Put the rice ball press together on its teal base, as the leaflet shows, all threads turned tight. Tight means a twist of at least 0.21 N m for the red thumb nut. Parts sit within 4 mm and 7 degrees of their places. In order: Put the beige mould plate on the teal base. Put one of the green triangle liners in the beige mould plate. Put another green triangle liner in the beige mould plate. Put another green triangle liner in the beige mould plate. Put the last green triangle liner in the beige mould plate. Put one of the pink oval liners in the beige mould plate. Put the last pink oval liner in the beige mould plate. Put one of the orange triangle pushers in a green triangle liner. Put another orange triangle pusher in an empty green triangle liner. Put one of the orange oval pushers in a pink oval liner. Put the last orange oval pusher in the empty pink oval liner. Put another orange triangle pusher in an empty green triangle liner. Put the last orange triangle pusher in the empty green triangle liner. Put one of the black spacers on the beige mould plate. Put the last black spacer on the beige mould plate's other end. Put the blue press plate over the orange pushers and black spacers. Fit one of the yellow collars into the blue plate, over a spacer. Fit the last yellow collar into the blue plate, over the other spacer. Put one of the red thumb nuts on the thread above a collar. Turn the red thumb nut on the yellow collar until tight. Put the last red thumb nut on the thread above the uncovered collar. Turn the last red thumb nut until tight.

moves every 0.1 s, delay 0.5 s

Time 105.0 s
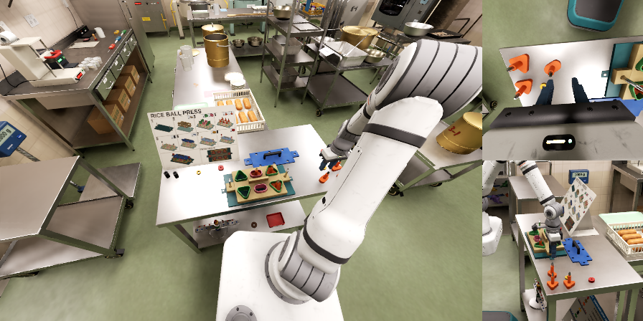C551 R603659369499600500402499479036e570529316

R500499500500501500500
R500501500
R500507500
R500516500
R500526500
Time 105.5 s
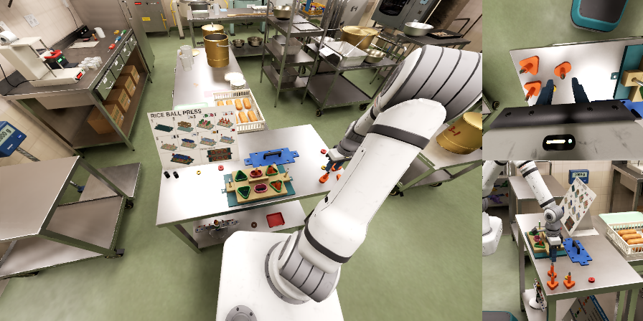C551 R608660369499600500402499479036e574531317

R500532500
R500527500
R500517500
R500507499
hold
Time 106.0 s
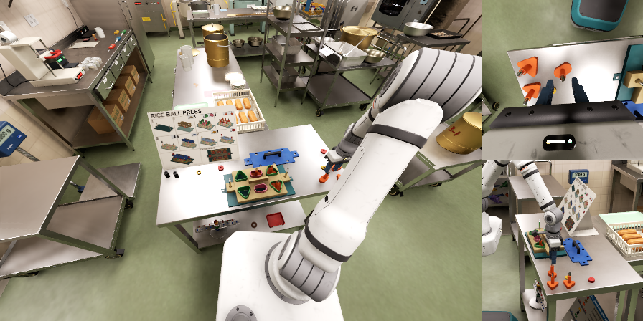C551 R608663369499600500402499479036e575533318

hold
hold
R500500500500500500475
hold
hold
